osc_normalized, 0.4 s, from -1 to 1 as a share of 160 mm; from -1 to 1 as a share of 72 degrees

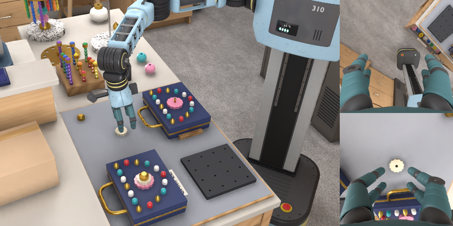R 547 -396 58, -7 8 -99, -73 -68 0, 45, tips 19 -31 131, 19 31 131, -19 31 131, -19 -31 131. L 474 234 343, 0 0 -100, 0 -100 0, 112, tips 19 66 131, 19 -66 131, -19 -66 131, -19 66 131. Base. Camera 1408 128 920, -71 -31 -64, -42 90 3

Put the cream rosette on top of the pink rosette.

[-0.011, 0.005, 0.003, 0.006, 0.005, 0.003, 0.17, 0.000, 0.000, 0.000, 0.000, 0.000, 0.000, 0.000, 0.000, 0.000, 0.000, 0.000, 0.000, 0.000, 0.000, 0.000, 0.000, 0.000, 0.000, -1.00, 0.000, 0.000, 0.000, 0.000, 0.000, 0.000, 0.000, 0.000, 0.000, 0.000, 0.000, 0.000, 0.000, 0.000, 0.000]
